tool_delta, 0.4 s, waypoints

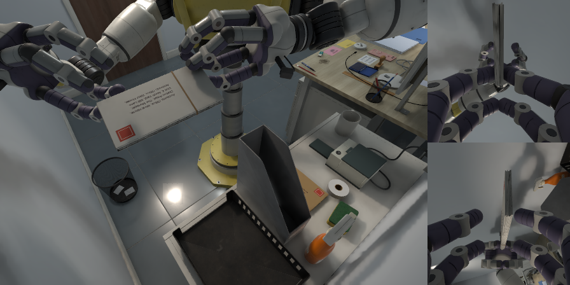R -237 251 369, 93 16 -32, -9 97 22, 50, tips 29 -38 234, 29 38 235, -29 38 235, -29 -37 235. L -60 257 461, -94 1 -35, 8 -97 -24, 7, tips 30 17 234, 29 -16 234, -29 -9 233, -29 10 233. Camera 796, -4 76 65, 100 6 0

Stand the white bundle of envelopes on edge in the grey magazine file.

R500500435500500500499t500499500i500500500m500500500r500500500 L511499499498509497493t500478490i500531485m500528485r500472485
